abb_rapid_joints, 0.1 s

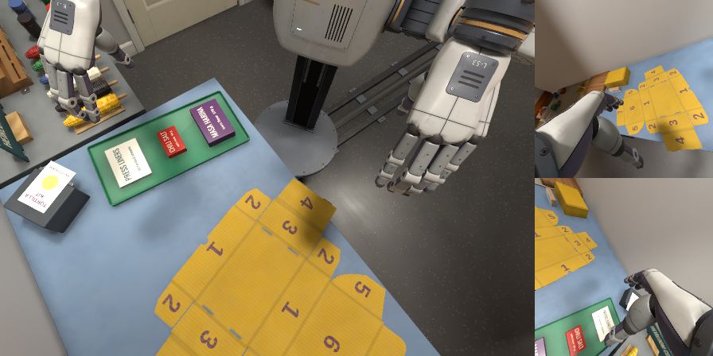R joints 106 54 -66 98 79 -98 41, 558 -280 1143, 0 0 -100, 100 0 0, 96, tips 15 -12 123, 21 106 124, 4 106 125, -13 107 122, -28 104 102. L joints 125 40 -81 94 89 -98 54, 531 173 1212, 0 0 -100, -100 0 0, 96, tips 15 12 123, 21 -106 124, 4 -106 125, -13 -107 122, -28 -104 102. Torso joints 587. Base. Camera 764 57 1537, -35 -8 -93, -34 94 5
T_ROB_R: MoveAbsJ [105.7,53.7,-66.2,97.9,78.6,-98.0,40.7], vmax, fine, tool0;
T_ROB_R: g_MoveTo 96.0;
T_ROB_R: Set_thumb [14.9,-12.0,123.1];
T_ROB_R: Set_index [21.1,105.7,124.2];
T_ROB_R: Set_middle [3.9,106.3,125.3];
T_ROB_R: Set_ring [-12.6,106.7,121.6];
T_ROB_R: Set_little [-28.1,104.4,102.2];
T_ROB_L: MoveAbsJ [125.4,40.3,-80.9,94.0,89.4,-98.0,53.6], vmax, fine, tool0;
T_ROB_L: g_MoveTo 96.0;
T_ROB_L: Set_thumb [15.1,12.0,123.1];
T_ROB_L: Set_index [21.1,-105.7,124.2];
T_ROB_L: Set_middle [4.0,-106.2,125.3];
T_ROB_L: Set_ring [-12.5,-106.9,121.5];
T_ROB_L: Set_little [-28.1,-104.4,102.2];
Set_torso [587.1];
Set_base [0.0,0.0,0.0];

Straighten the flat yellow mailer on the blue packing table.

T_ROB_R: MoveAbsJ [105.7,53.9,-66.2,98.1,78.6,-97.9,40.8], vmax, fine, tool0;
T_ROB_L: MoveAbsJ [125.5,40.2,-80.9,93.9,89.4,-98.2,53.6], vmax, fine, tool0;
Set_base [0.0,0.0,3.6];
